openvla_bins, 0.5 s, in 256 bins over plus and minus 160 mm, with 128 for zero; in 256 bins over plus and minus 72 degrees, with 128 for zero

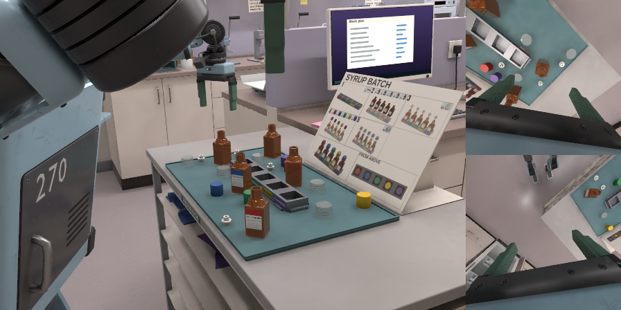R 52 -121 543, 5 95 31, 9 -31 95, 110. L -45 -151 1315, 6 95 31, -75 -16 64, 110. Base. Camera 457, -5 -95 -31

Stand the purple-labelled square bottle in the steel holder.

128 128 128 128 128 128 255 133 156 136 128 127 128 165 128 128 128
